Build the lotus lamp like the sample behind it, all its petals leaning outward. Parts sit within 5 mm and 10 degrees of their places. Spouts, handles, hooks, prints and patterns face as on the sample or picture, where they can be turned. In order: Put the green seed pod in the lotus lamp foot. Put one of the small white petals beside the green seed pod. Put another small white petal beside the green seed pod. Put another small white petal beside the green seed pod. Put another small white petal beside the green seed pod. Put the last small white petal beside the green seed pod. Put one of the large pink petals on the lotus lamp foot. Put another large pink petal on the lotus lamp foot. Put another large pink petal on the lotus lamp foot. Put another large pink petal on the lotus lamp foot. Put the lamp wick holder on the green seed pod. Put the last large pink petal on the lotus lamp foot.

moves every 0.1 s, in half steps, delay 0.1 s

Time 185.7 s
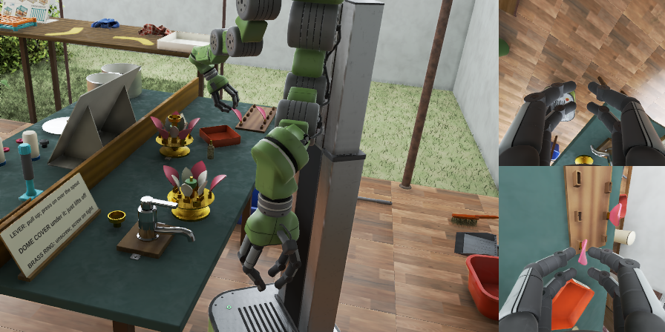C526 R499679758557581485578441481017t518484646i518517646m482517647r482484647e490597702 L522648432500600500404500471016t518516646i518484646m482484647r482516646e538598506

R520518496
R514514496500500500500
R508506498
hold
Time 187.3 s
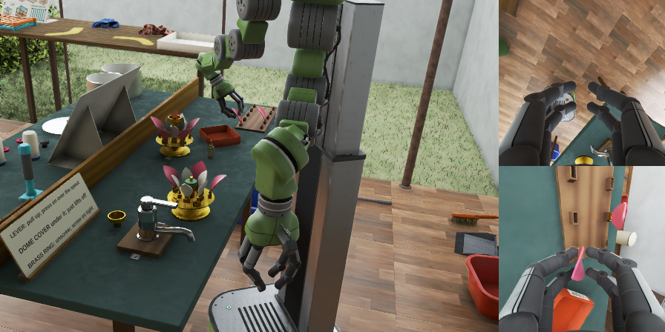C526 R504684757557581486578441480010t518487646i518513646m482513647r482487647e493601701 L522648432500600500404500471016t518516646i518484646m482484647r482516646e538598506

Rt500504500i500495500m500495500r500505500
R502498498t500504500i500495500m500495500r500505500
R500488498t500504500i500495500m500495500r500505500
R498474498t500501500i500498499m500497499r500502499
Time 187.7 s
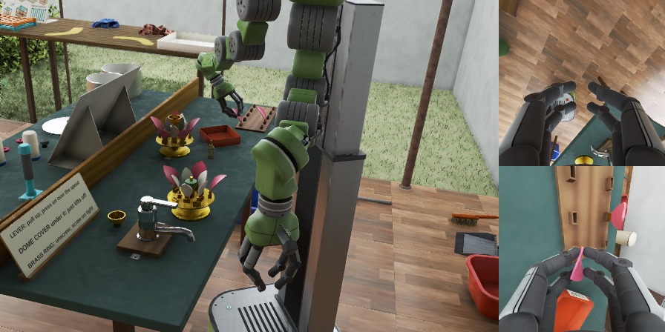C526 R504684757557581486578441480002t518491647i518509647m482509647r482491647e494602700 L522648432500600500404500471016t518516646i518484646m482484647r482516646e538598506

R494454498500498500500t500507496i500488494m500487493r500513493
R486438492500496498500t500515492i500478488m500477487r500523487
R467428477502494498500t500519489i500472483m500472482r500529482
R447430459502490496500i500473484m500473483
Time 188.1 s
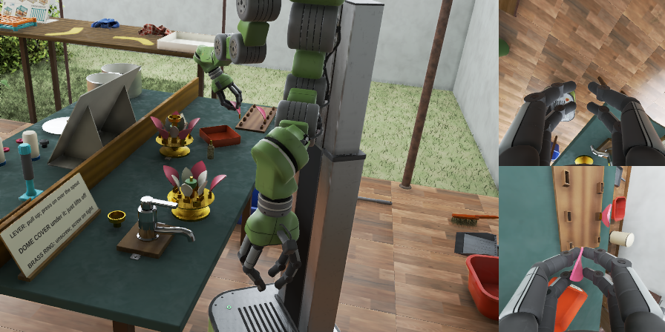C526 R501674756558581487578441482000t519493646i518507646m482507646r482493646e494600697 L522648432500600500404500471016t518516646i518484646m482484647r482516646e538598506

R429438444500484494500m500473484r500528483
R419446436498482494500
R416456432498482496500
R412464430496480500500
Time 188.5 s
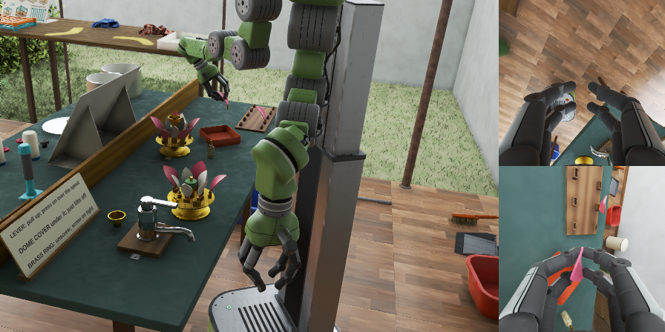C526 R486661745561579495578439490000t519493645i518507646m482507646r482493646e489595687 L522648432500600500404500471016t518516646i518484646m482484647r482516646e538598506

R412470430494480504500
R414474428492480508500
R416476424492480510500
R418480420490482514500
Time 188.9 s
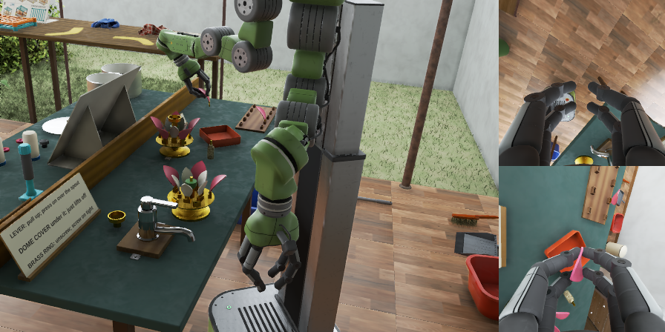C526 R468655731559581502581441504000t519493645i518507646m482507646r482493646e484591677 L522648432500600500404500471016t518516646i518484646m482484647r482516646e538598506

R422482416490482516500
R426484414490484516500
R428486410490484516500
R432490408490486516500
